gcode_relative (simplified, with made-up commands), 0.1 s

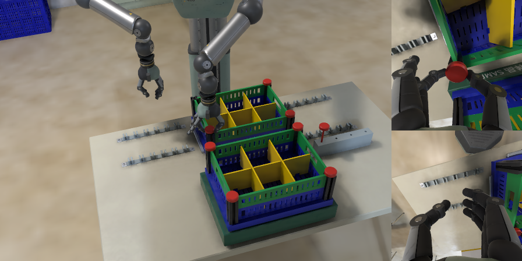R 468 -219 236, 0 1 -100, -17 99 1, 24, tips 0 -22 145, 23 20 147, 0 20 147, -23 19 147. L 634 42 169, -2 0 -100, 5 100 0, 33, tips 0 26 144, 23 -78 145, 0 -25 145, -23 -85 143. Base. Camera 1972 151 1314, -76 -9 -65, -8 100 -6

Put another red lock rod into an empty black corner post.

T1 G91 G1 X0.0 Y0.0 Z0.0 A0.0 B0.0 C0.0 S24.0
T2 G91 G1 X0.0 Y0.1 Z-0.8 A0.0 B0.0 C0.0 S17.6
